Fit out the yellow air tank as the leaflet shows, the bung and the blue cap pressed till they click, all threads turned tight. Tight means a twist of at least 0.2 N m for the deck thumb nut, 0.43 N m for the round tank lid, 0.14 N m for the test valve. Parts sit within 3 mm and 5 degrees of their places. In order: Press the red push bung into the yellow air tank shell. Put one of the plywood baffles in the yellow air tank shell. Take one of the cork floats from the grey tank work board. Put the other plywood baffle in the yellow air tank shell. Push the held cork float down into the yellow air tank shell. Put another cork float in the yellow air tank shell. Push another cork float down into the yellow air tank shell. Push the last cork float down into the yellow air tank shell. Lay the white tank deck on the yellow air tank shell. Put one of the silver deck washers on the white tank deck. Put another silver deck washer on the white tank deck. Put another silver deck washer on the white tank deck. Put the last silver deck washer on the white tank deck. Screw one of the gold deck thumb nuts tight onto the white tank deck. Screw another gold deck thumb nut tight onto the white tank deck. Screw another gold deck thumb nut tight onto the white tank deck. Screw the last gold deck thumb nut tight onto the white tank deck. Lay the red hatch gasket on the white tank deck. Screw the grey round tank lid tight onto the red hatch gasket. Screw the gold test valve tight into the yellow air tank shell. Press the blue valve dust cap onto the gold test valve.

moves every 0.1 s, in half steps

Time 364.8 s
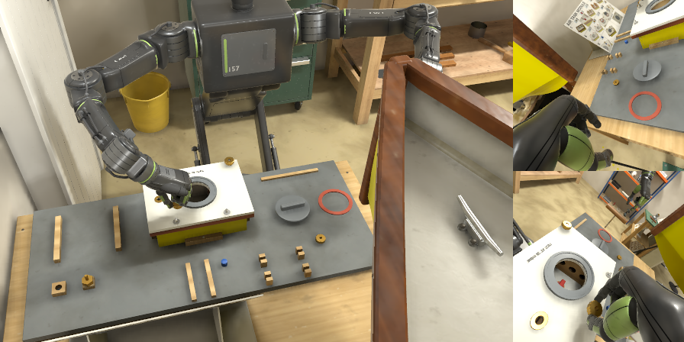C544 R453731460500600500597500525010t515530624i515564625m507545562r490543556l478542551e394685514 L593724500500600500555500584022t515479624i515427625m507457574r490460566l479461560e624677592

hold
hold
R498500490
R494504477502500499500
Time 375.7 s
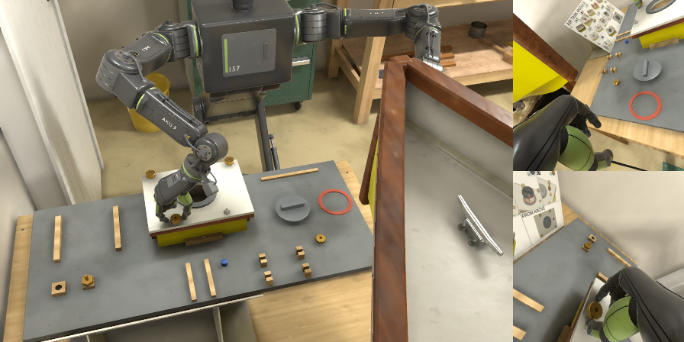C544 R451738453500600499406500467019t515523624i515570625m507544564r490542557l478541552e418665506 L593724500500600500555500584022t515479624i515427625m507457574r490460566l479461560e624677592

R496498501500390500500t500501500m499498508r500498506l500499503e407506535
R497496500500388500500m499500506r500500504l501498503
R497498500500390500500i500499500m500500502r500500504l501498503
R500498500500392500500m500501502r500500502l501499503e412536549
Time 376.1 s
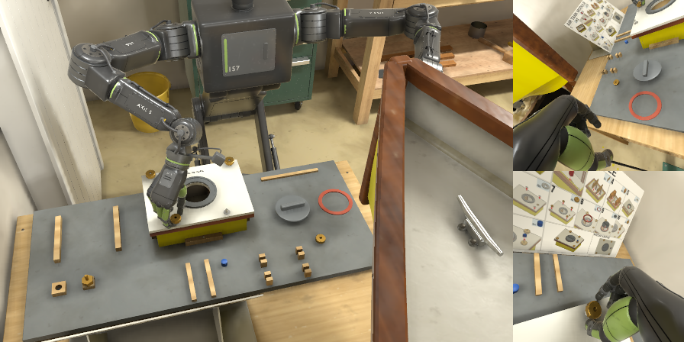C544 R451738453500600500461500408019t515524624i515571625m506543572r490541563l479538557e398667515 L593724500500600500555500584022t515479624i515427625m507457574r490460566l479461560e624677592

R499498498500394500500r500500502
R497498500500406500500r500500502
R497498500499418498500m500500501r500499501l500501501
R497500500499426498500r500499501e480512516
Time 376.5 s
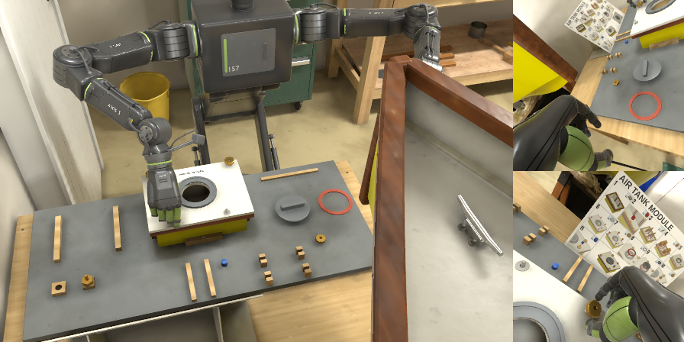C544 R451738453499600500531500405018t515524624i515570625m506543574r490541565l479539559e385673523 L593724500500600500555500584022t515479624i515427625m507457574r490460566l479461560e624677592

R499498498500430500500
R499496498500434500500l500500501
R500498500502432499500e501536492
R500498500500428500500e505552487
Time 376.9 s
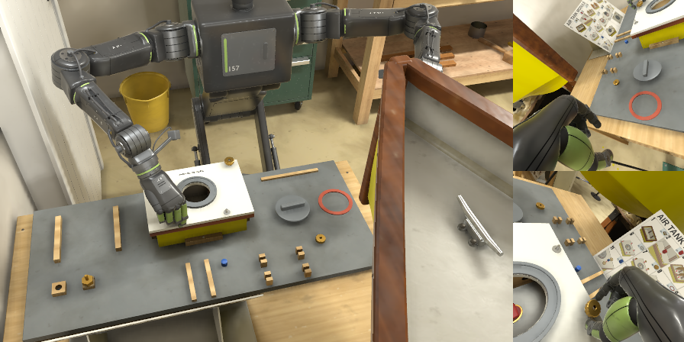C544 R451737452499600500574501433018t515524624i515570625m506543574r490540566l478539560e384677523 L593724500500600500555500584022t515479624i515427625m507457574r490460566l479461560e624677592

R501498502500422500500e519556475
R501498502500416500500
R501500502500408500500
R502498503500402500500t500505500i500496500
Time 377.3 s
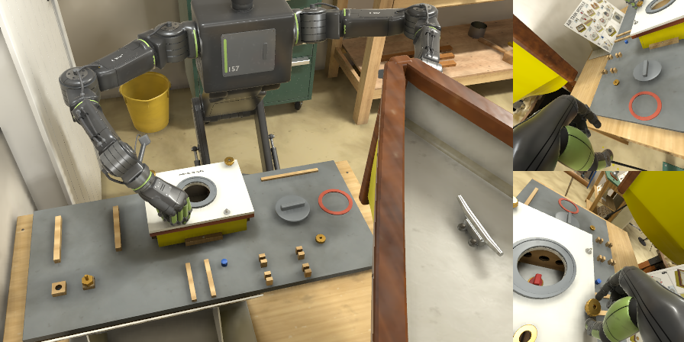C544 R451738452499600500599501489018t515524624i515570625m506543574r490540566l478539560e391686516 L593724500500600500555500584022t515479624i515427625m507457574r490460566l479461560e624677592

R502498503500416500500i500495500
R502498503500438500500t500505500i500495500
R500498503498462501500t500505500i500495500
Rt500499500i500495500
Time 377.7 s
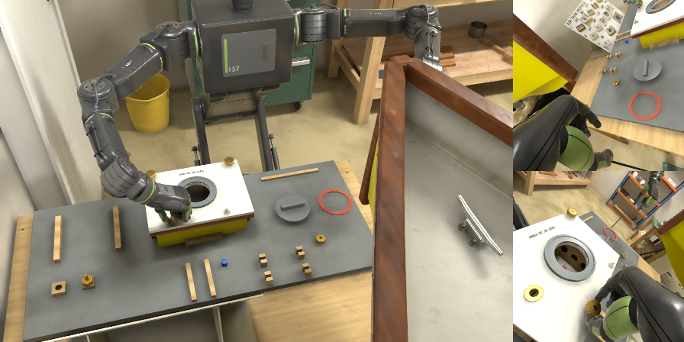C544 R452738452500600499593500537011t515528625i515565626m506543574r490540566l478539560e403688509 L593724500500600500555500584022t515479624i515427625m507457574r490460566l479461560e624677592

R497498502501514502500t500502499i500498499
R497498502501544502500t500507498i501493498m500500499r500500499l500500499
R496498501500574500500t501513497i502489497m500500497r500500497l501500497
R496498501499596498500t502513496i502487496e423490554
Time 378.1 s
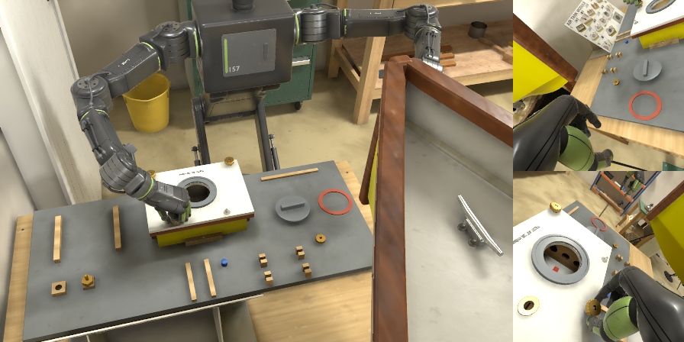C544 R452738452499600500600501509009t514530624i515564625m506543573r490540565l479539558e395688513 L593724500500600500554500584022t515479624i515427625m507457574r490460566l479461560e624677593

R497498502499598498500i502487496m500500497r500500497l501501497
R498498504499588498500t503512497m500500497r500500497l501501497e454474542 Le499498498
R500498503499582498500m500500497r500500497
R500496503499578498500m500500497r500500497l500500498
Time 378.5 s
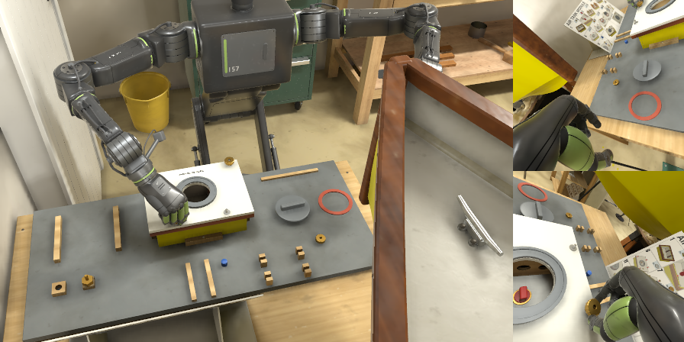C544 R451738452499600500583501445008t514530624i515563625m507543569r490540561l479540555e384683522 L593724500500600500555500584022t515479624i515427625m507457574r490460566l479461560e624677593

R500498503499576498500
R500498503499574498500t504513497m500500497r500501497l500500498e498482504
R500498503500576500500
R501498502498576501500m500500497l500501498e517480486
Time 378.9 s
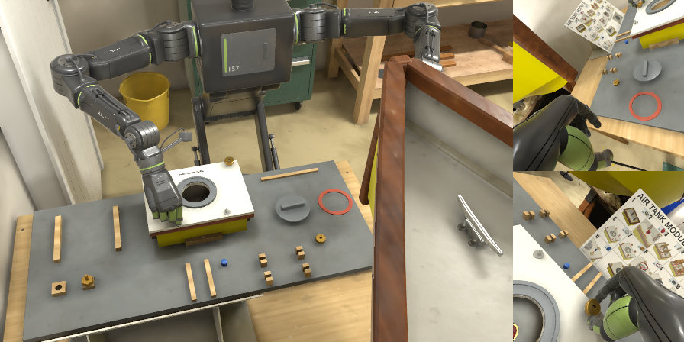C544 R451738452500600500541501409008t514530624i516563625m507544565r490541558l479540552e383680524 L592724500500600500555500584022t515479624i515427625m507457574r490460566l479461560e624676592

R502498503497582500500
R502498503499594498500i501489497m500501498r499501499l500501499
R501498502500604500500
R501498502498608501500e581482441
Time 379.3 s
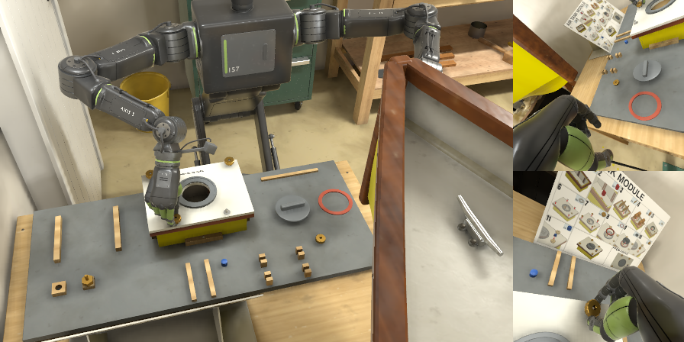C544 R450738453501600500485500401009t514529624i515562625m507544563r490541557l478541551e391678517 L592724500500600500555500584022t515479624i515427625m507457574r490460566l479461560e624677592

R503498500498612501500t505514496m500501500r500502499l500501500
R502498499498610501500
R502498499500610500500e588510456
R500498500500610500500e593494462
